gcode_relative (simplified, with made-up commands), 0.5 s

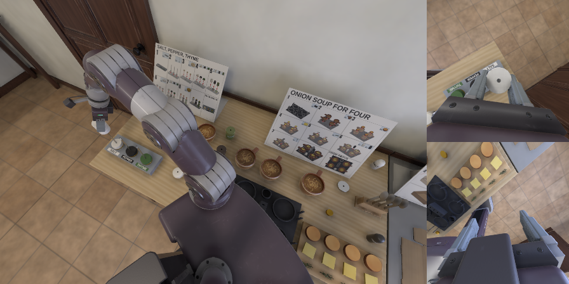R 238 -331 1174, 0 -1 -100, 0 -100 1, 94. L -154 688 1071, -41 10 -90, 21 98 1, 45. Base. Head 55 60. Camera -23 57 1690, 29 41 -87, 82 -57 0

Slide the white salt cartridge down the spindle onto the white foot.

T1 G91 G1 X-0.2 Y0.3 Z0.1
T2 G91 G1 X0.2 Y0.1 Z-52.0 A0.0 B0.0 C0.0 S32.6
